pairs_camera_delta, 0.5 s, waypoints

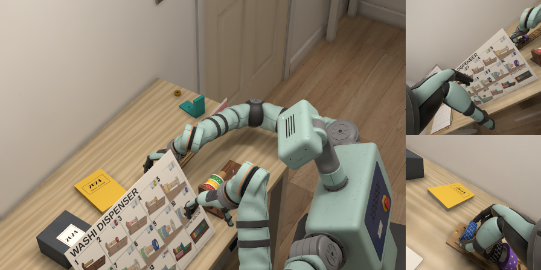R -151 132 2005, -18 88 44, -83 -38 40, 26, tips 13 12 104, 13 65 105, 5 36 60. L 18 198 1538, 2 71 70, 95 22 -24, 81, tips 13 10 103, 18 -89 104, 3 -90 105. Base. Camera 1533, -1 -71 -70

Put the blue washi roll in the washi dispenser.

R: position x=+19 y=-52 z=-19 grip=-15 thumb thumb_x=+1 thumb_y=+12 thumb_z=-1 index index_x=+1 index_y=-11 index_z=-1 middle middle_x=+0 middle_y=+0 middle_z=-5 | L: position x=+0 y=+0 z=+0 | base forward=+0 left=+0 turn_left=+0.0
